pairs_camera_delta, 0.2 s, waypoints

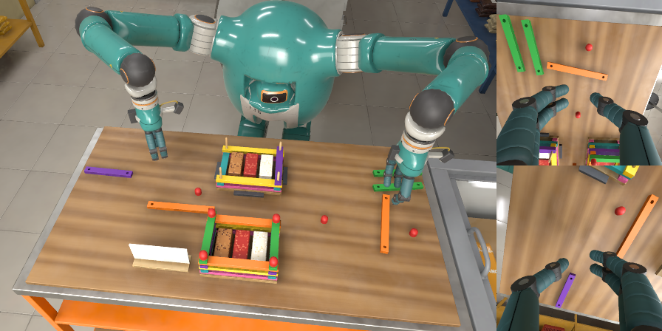R -235 -45 1014, 1 69 73, 32 69 -65, 31, tips 0 -24 146, 12 23 147, -12 24 147. L 330 55 878, 0 67 74, -9 74 -67, 31, tips 0 25 146, 12 -23 147, -12 -24 147. Base. Camera 839, 0 -67 -74

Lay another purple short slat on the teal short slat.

R: position x=-54 y=+4 z=+5 rotation rx=+0.4 ry=+8.3 rz=+10.0 grip=-1 thumb thumb_x=+0 thumb_y=+0 thumb_z=+0 index index_x=+0 index_y=+1 index_z=+0 middle middle_x=+0 middle_y=-1 middle_z=+0 | L: position x=+0 y=+0 z=+0 rotation rx=+0.1 ry=+0.1 rz=+0.0 grip=+1 thumb thumb_x=+0 thumb_y=+0 thumb_z=+0 index index_x=+0 index_y=+0 index_z=+0 middle middle_x=+0 middle_y=+0 middle_z=+0
